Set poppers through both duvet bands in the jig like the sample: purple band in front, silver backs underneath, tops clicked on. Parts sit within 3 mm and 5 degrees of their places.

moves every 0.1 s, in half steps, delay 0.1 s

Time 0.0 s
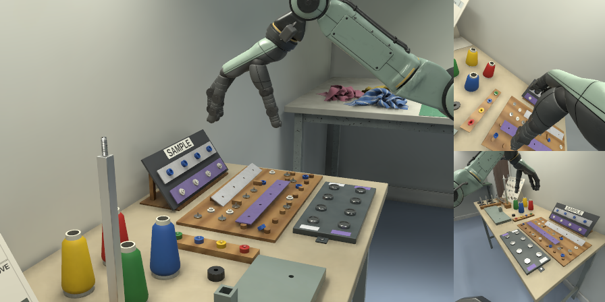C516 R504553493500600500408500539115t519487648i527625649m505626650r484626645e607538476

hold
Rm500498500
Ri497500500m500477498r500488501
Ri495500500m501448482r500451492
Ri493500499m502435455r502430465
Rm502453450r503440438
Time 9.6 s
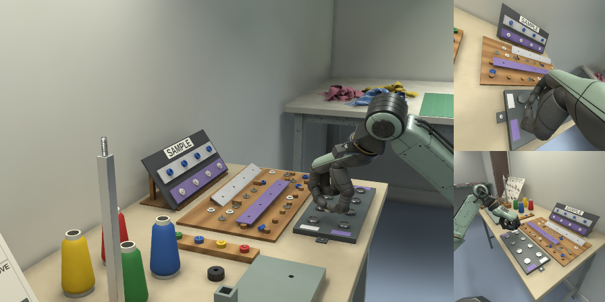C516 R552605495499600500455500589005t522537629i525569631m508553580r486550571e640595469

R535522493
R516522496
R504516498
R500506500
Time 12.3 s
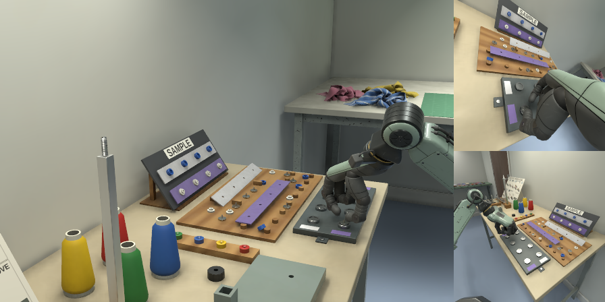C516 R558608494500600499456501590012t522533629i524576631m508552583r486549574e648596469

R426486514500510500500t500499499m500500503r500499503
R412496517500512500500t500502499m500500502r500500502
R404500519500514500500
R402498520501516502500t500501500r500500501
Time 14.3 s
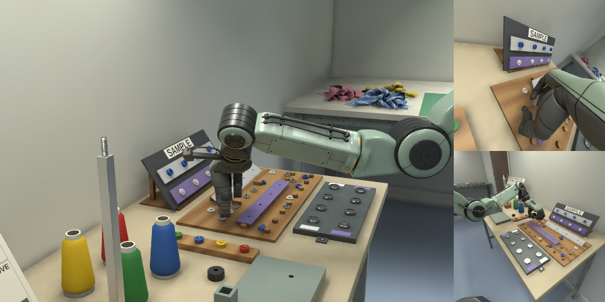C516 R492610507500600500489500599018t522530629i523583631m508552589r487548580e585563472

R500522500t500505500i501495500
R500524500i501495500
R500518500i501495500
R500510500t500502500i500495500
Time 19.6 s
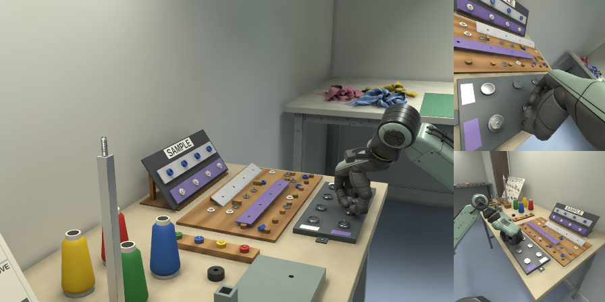C516 R566612511500600500472500596006t523536629i524569631m508553581r486550571e653596470

R496480502t500495500i499507500m500500502r500499502
R491472505t500493501i499510500m500500505r500499505
R475472513500502500500t500493501i499510500m500500507r500499506
R454476524500504500500t500497499m500500506r500499506
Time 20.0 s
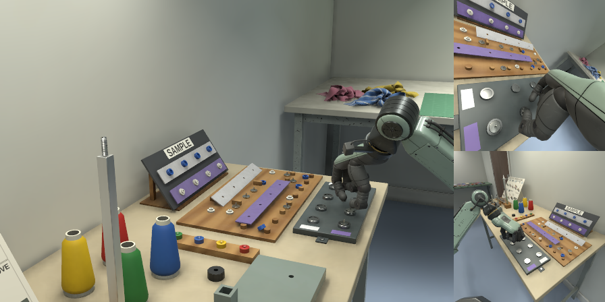C516 R563607512500600500473500596018t522529630i523580631m508552585r487549575e647596471

R435486532500508500500t500501499
R421496539500510500500m500500502
R414500543500510500500r500500501
R412500544500512500500t500501500r500500501
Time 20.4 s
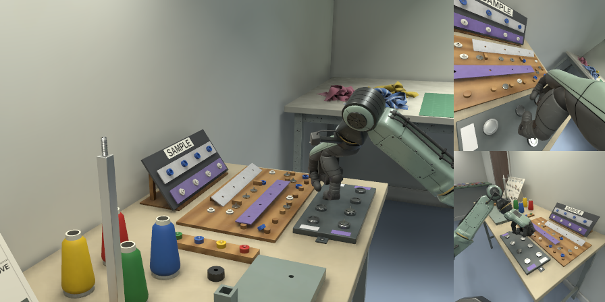C516 R549605519500600500478500598019t522529629i523582631m508552589r487548579e634593475

R412498544501512502500
R410498545501512502500
R410500545501512502500
R412500544501512502500
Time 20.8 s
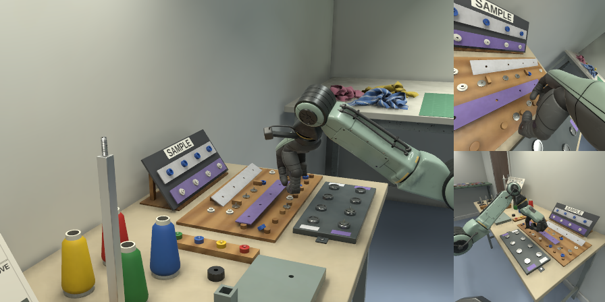C516 R530605529501600499487501599018t522530629i523582631m508552589r487548580e615585480

R416500542501510502500
R422500536502508504500
R439510530502508504500
R456520523501506502500
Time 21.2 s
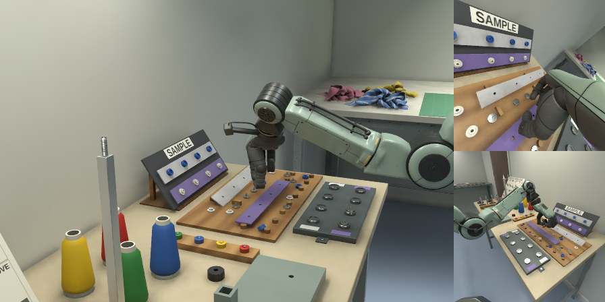C516 R512606538501600499495501600018t522530629i523582631m508552589r487548580e599574486

R475526513
R488524504501502502500
R497516499
hold
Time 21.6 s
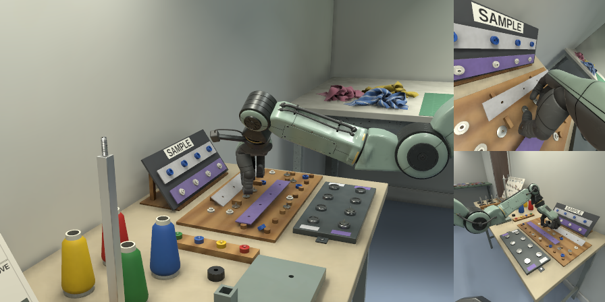C516 R507611540501600499498501600018t522530629i523582631m508552589r487548580e593569488

hold
hold
hold
R501510502t500503500i500496500
R501518502t500505500i501494500
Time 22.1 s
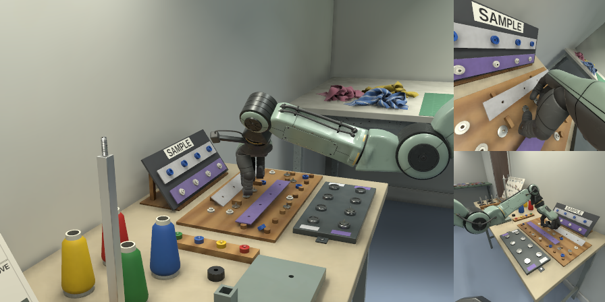C516 R507611540500600500498500600018t522530629i523582631m508552589r487548580e594569488

R503520501
R500516500i501494500
R500510500t500502500i501495500
R500504500i501494500
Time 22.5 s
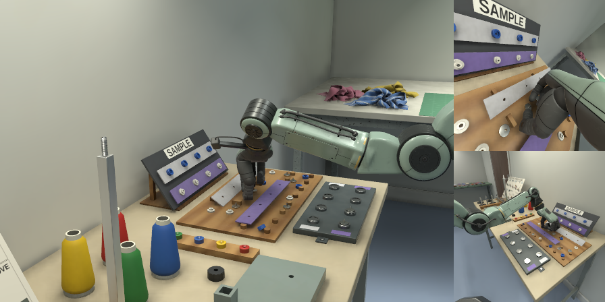C516 R507615540501600500498500600010t522535629i524575631m508552589r487548580e594570487

R500502500t500503500i500494500
Rt500503500i500495500
Rt500504500i500494500
Rt500500499i500498499
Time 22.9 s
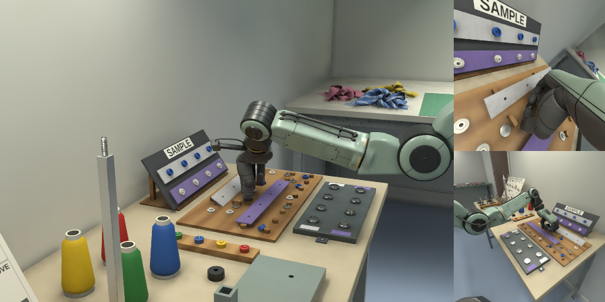C516 R507616540500600500498500600005t522537629i524569631m508552589r487548580e594570487

Rt500502498i501496497m500500498r500500498
Ri501497497m500500496r500500496
R500498500t501505498i501496498
R500488500t500504498m500500496r500500496
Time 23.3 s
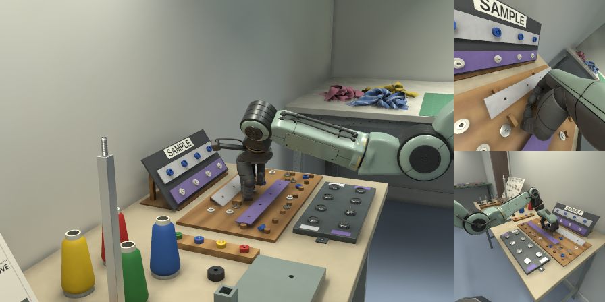C516 R507616540500600500498500600005t522537629i524569631m508553587r487548578e594570487

R503474501
R510460502500498500500m500500496r500501497
R523454501500496500500
R551466503500494500500
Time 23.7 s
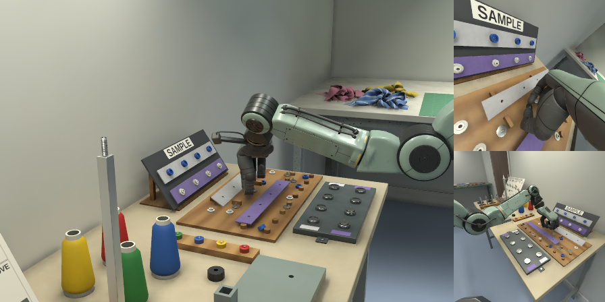C516 R508610541500600500497500600005t522537629i525569631m508553583r487549574e595570488

R577482505500492500500m500500498r500501498
R594494507500490500500
R601500508500490500500
R603504507499490498500
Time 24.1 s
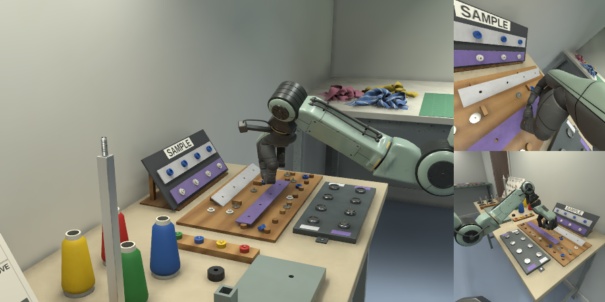C516 R523605542499600500491500600005t522537629i525569631m508553580r487550571e607579487

R602504505499488498500
R602502505499488498500
R603502507499488498500
R603502507499488498500
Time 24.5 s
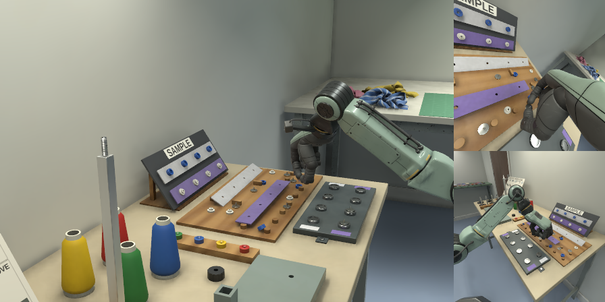C516 R546605543499600500482500598005t522537629i525569631m508553580r487550571e625589484

R602502505501490497500
R596502506501490497500
R589504505500492500500
R573510505500494500500
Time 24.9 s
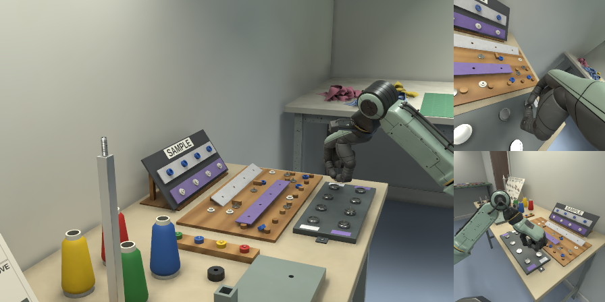C516 R568605544499600500474500596005t522537629i525569631m508553580r487550571e643595480

R555516505499494498500
R533522503
R514522502
R504514500
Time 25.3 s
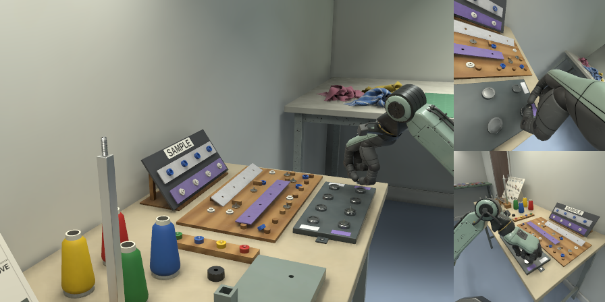C516 R581608545499600500469500595005t522537629i525569631m508553580r487550571e653596475

hold
hold
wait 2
R500506500
R498510501
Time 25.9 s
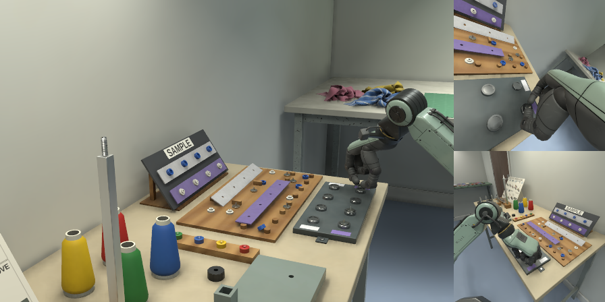C516 R581610545500600500470500595005t522537629i525569631m508553580r487550571e654596474

R498510501
R500508500
hold
hold
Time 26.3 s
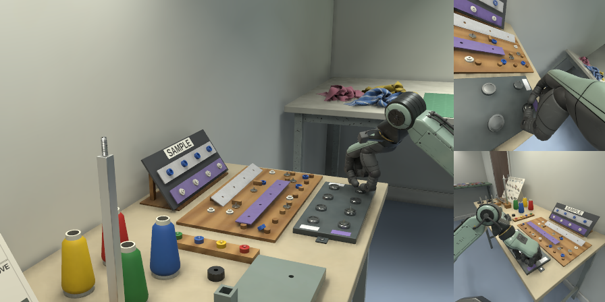C516 R581612545500600500470500595005t522537629i525569631m508553580r487550571e655597473

R500502500t501503499i501496499
Rt500501500i500499500
Rt500499500i500501500
hold
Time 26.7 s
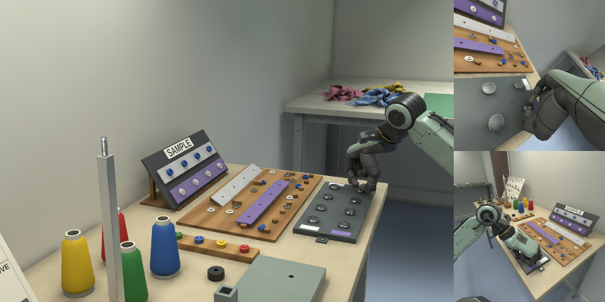C516 R581612545499600500470500595005t523537629i525569631m508553580r487550571e655597473

R499498498t500499500i500502500
R499492498t500498500
R496480502t500497500i499505500m500500502r500499502
R492470506500498500500t500494500i499509500m500500506r500499505
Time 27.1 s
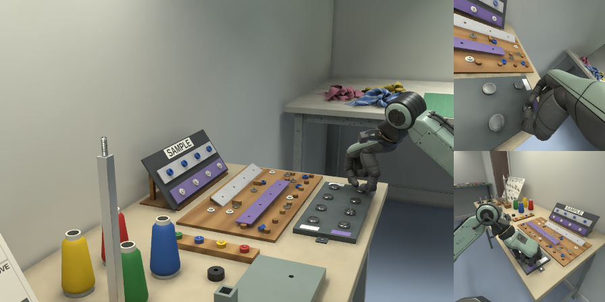C516 R581612545500600500470500595007t522535629i525570631m508553580r487550571e655597473

R479470520500496500500t500492500i498511499m500500507r500499506
R461476534500494500500t500495500m500500506r500499506
R442486549500492500500t500499500m500500504
R430494557500490500500t500502499
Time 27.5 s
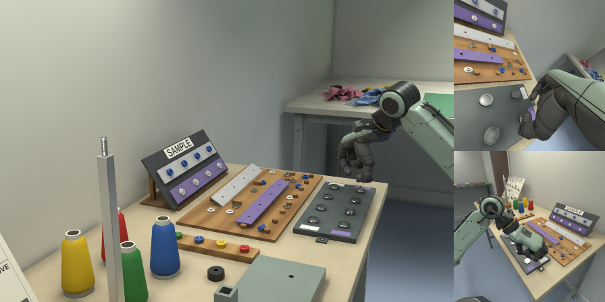C516 R574605551500600500466500594020t522527629i523582630m508552587r487548578e644595482

R424498562502488499500r500500501
R423498565503488501500t500502500m500500501
R423500565501488502500
R422500566501486502500
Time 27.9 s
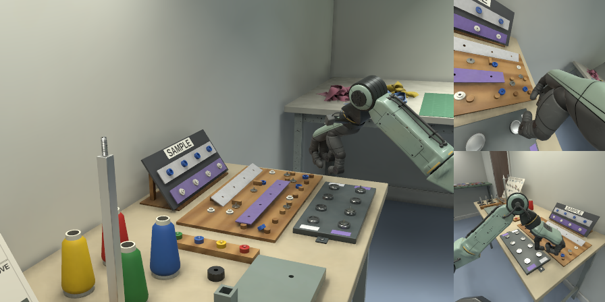C516 R560605563501600500459500591019t522529628i523582630m508552589r487548579e634591491

R424500562501488502500
R432502556501490502500
R444510545503492501500
R459520533504494503500
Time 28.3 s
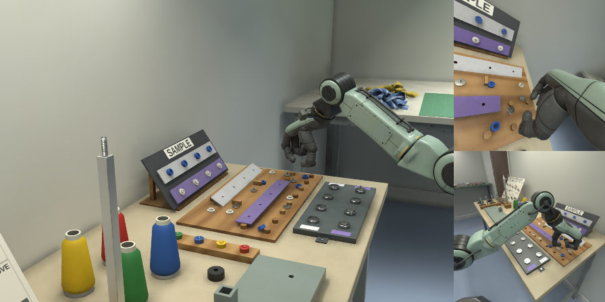C516 R542606578501600499450501587018t522530629i523582630m508552589r487548579e620581504

R478524518502496504500
R493524508501496502500
R498514501
R500506500
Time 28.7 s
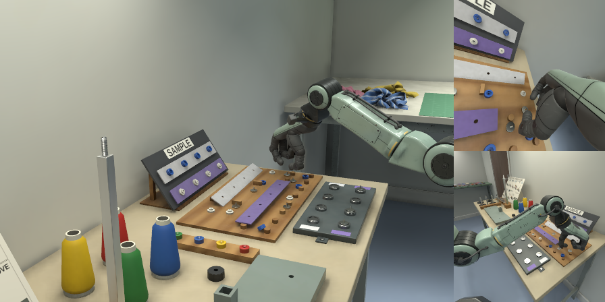C516 R538610581501600500448501585018t522530629i523582630m508552589r487548579e619580505

hold
hold
hold
R501510502t500501500i500499501
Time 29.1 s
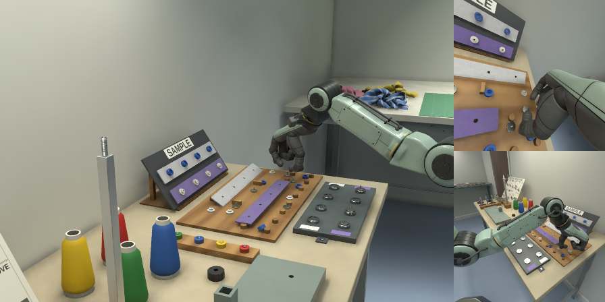C516 R538611582500600500447500585018t522530629i523582630m508552589r487548579e619581505

R503520501t500504500i501495501
R503522501t500504500i501495500
R501518502t500504500i501494500
R500510500i500494500
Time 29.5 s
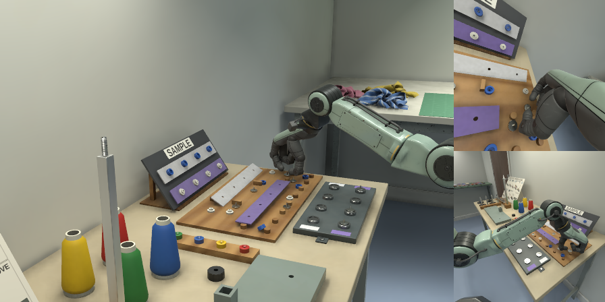C516 R538614582500600500447500585013t522533629i524578631m508552589r487548579e620581504

R500504500t500502500i500495500
R500502500t500502500i501495500
Rt500503500i501495500
Rt500503500i501495500
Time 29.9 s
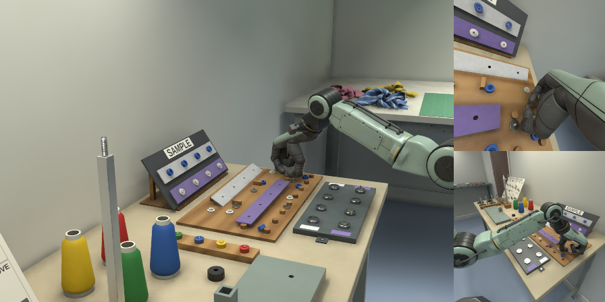C516 R538616582500600500447500585007t522536629i524572631m508552589r487548579e620581504

Rt500504500i501495500
Rt500500499i500498499
Rt500502498i500497498m500500497r500501498
R499500498i500497497m500499496r500500496
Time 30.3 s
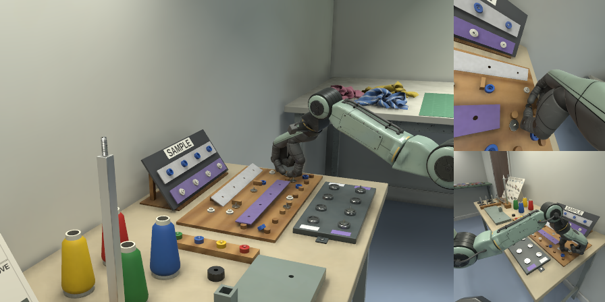C516 R538615582500600500447500585004t522537630i525569632m508552589r487548579e620581504

R499488498t500505498i500496498
R501474497m500500496r500500497
R505458493500498500500m500500496r500500497
R514452479500496500500
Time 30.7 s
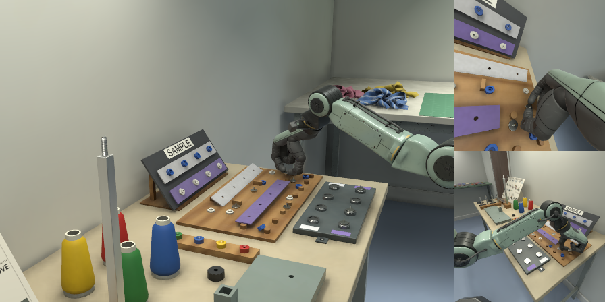C516 R538612581500600500447500585004t522537629i524569631m508552584r487549575e620581505

R529464456500492500500m500501497r500501497
R543482432500488500500
R553494420500488500500
R557500414499486498500
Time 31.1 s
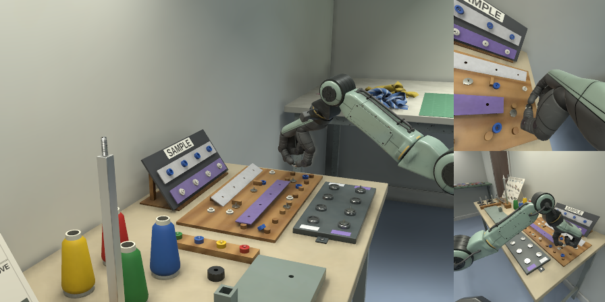C516 R544605572499600501443499582005t522537629i524569631m508553581r487549572e625585500

R556502412499484498500
R556504412497484499500
R557502411497484499500
R557502411499484498500
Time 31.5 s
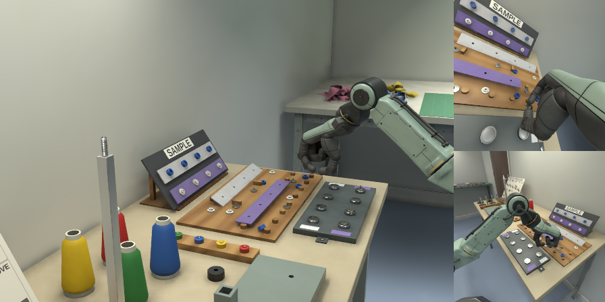C516 R558605551499600501433499574005t522537629i524569631m508553581r487550571e641594484

R553502416497486499500
R550504422497488499500
R541510436499490498500
R532518449499492498500
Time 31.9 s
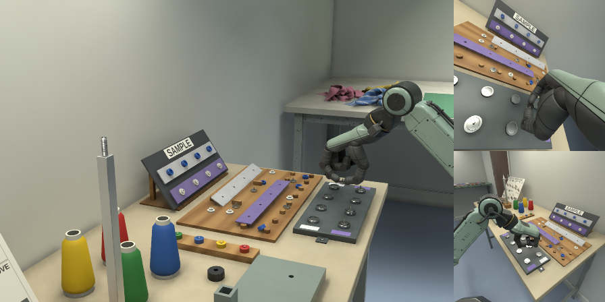C516 R568605535499600501426498568005t522537629i524569631m508553581r487550571e652596476

R520522469497494499500
R509522486
R503514496
R500506500499500498500
